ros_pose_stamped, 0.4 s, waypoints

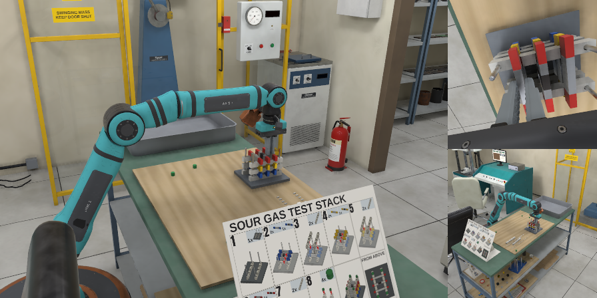R 638 602 120, 0 0 -100, -66 -75 0, 9. Base. Camera 1065 -829 758, -37 84 -39, 92 40 1
pose: {position: {x: 0.6380, y: 0.6021, z: 0.1199}, orientation: {x: 0.935, y: -0.355, z: 0.000, w: 0.001}}
gripper: {position: 0.0094}
base: {forward: 0.0000, left: 0.0000, turn_left: 0.000}

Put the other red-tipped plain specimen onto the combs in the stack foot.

pose: {position: {x: 0.6380, y: 0.6021, z: 0.1159}, orientation: {x: 0.937, y: -0.349, z: 0.004, w: 0.002}}
gripper: {position: 0.0004}
base: {forward: 0.0001, left: -0.0001, turn_left: 0.000}
